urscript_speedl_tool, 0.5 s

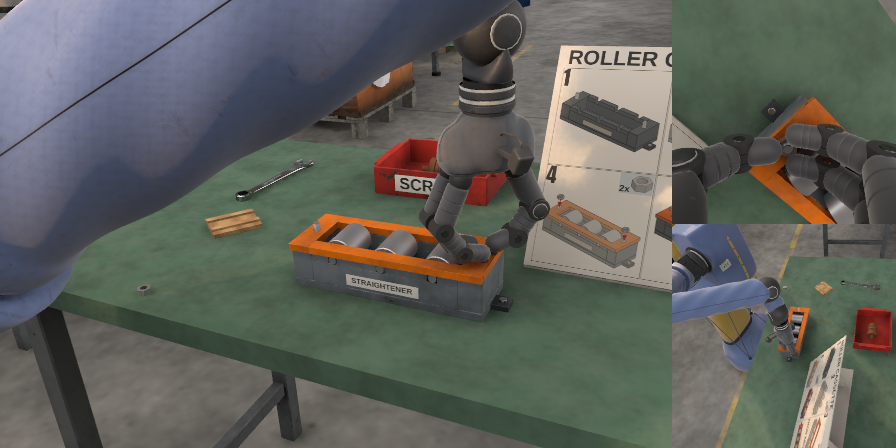R 146 387 720, -1 100 0, -97 -1 -23, 3, tips 0 -14 158, 15 11 159, -15 13 161. Base. Camera 1306, -4 42 91, 100 8 0

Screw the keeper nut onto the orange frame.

speedl(in_tool([0.004, 0.002, 0.000, 0.00, -0.01, 1.81]), a=5)
rq_move(255)
set_thumb([0.000, 0.000, 0.000])
set_index([0.000, 0.000, 0.002])
set_middle([0.000, -0.003, -0.002])
set_base([0.000, 0.000, 0.000])
